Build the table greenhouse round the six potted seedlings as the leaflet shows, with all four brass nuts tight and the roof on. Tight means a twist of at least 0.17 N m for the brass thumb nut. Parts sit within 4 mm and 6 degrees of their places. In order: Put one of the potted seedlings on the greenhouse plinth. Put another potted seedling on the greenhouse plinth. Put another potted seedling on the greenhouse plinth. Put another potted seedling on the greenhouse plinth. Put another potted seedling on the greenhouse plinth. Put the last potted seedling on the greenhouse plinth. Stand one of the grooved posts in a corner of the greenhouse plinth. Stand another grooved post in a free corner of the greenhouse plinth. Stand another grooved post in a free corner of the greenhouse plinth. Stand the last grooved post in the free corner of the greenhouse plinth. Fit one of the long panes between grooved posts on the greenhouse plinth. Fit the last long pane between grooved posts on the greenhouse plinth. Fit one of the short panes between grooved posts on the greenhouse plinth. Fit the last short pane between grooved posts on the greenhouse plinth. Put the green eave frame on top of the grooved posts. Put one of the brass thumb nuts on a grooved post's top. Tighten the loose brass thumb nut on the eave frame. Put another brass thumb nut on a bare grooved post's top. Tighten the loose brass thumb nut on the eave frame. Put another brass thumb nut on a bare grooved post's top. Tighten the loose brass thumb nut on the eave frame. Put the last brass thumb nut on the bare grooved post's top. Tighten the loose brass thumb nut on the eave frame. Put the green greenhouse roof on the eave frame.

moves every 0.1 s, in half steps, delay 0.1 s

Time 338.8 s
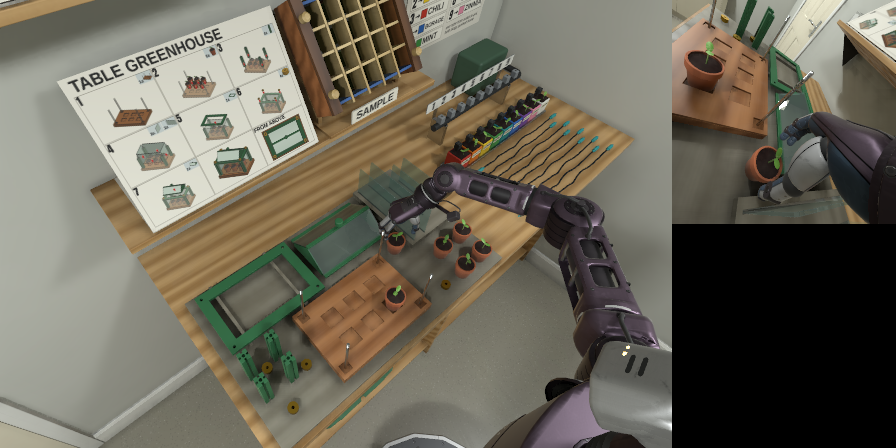C553 R544711402500600500402500483060t513502605i520574605m505575605r492534555l482533550e615653366

R498536497500500500500t500504500i500495500m500495500
R499524498t500504500i500495500m500495500
R499512498t500504500i500495500m500495500
R501504497t500504500i500499500m500495500
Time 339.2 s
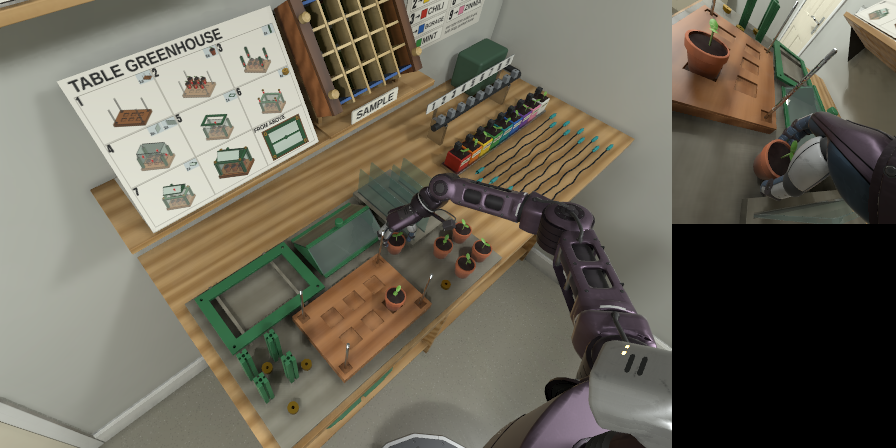C553 R544717402500600500402500483052t513506605i520569605m505570605r492534555l482533550e613656366

Rt500504500i500501500m500495500
Rt500499500i500499500m500499500
Rt500504500i500497500m500498499
Rt500509499i500494500m500496499r500500498l500500498
Rt501513499i499494500m500494499
Ri499495499r500500498
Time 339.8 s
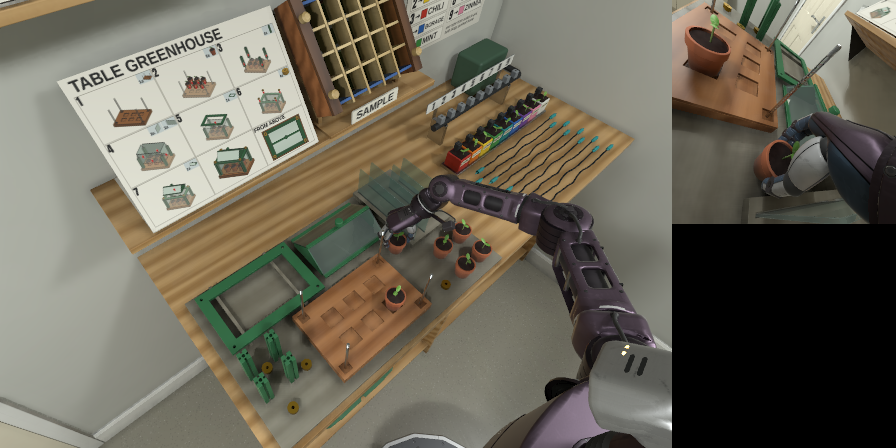C553 R544719402500600500402500483044t513509605i520566605m505566605r492534554l482533549e613657366

Rt501513499i499493499m500492499r500500498l501500498
Rr500500498
Rr500500498l501500498
Rm500493498r500500498l500500498
hold
Rr500500498l500500498
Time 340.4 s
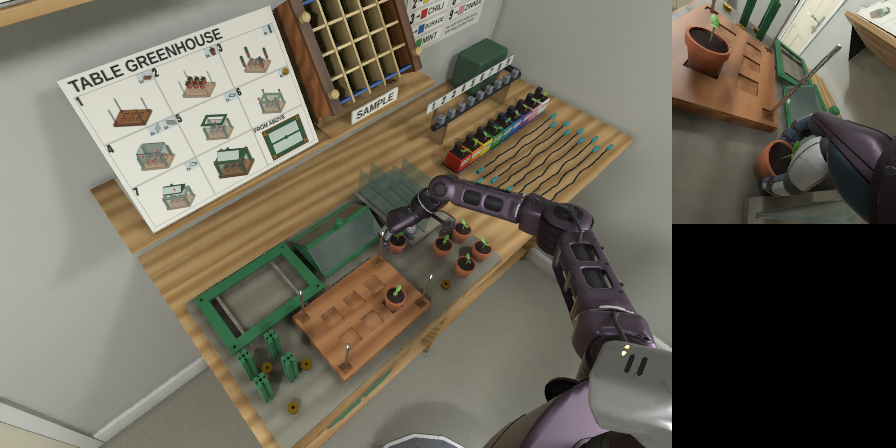C553 R544719402500600500402500483043t513510605i520565605m505565605r492534550l482533545e613657366

R501496497
R499484498
R499466498r500501499l500501499
R499440498
R500416496
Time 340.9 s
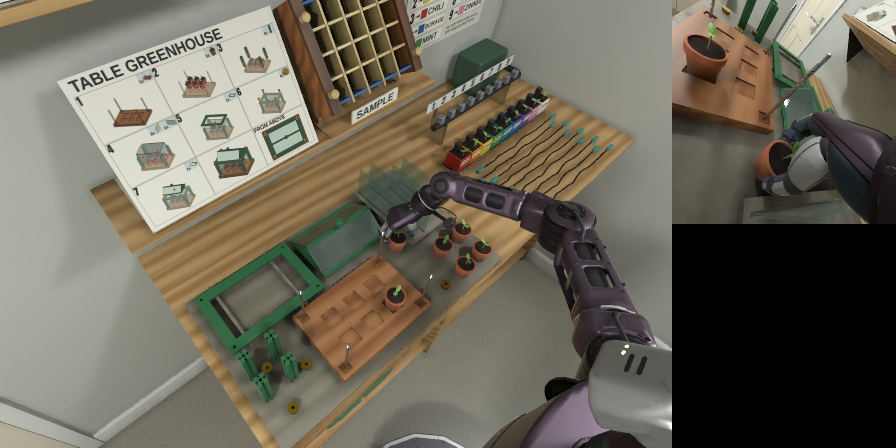C553 R544715402500600500402500483043t513509605i520565605m505565605r492534548l482534544e614656366

R500398496e515454502
R498388494t500513498r500501499l500501499e513450501
R490384485500502500500e509446504
R479390471500504500500
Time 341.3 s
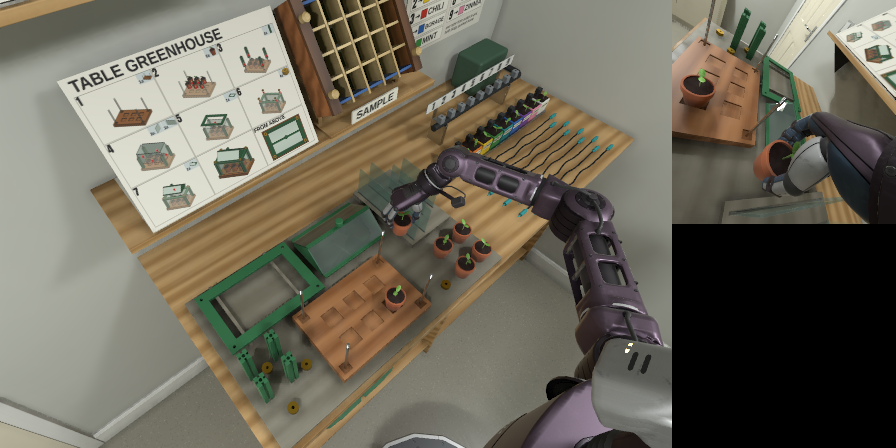C553 R544697402500600500402500483043t513509605i520565605m505565605r492535548l482535543e617647367

R463406450499508498500
R447424432497510499500
R436448418498510501500
R431468411500512500500
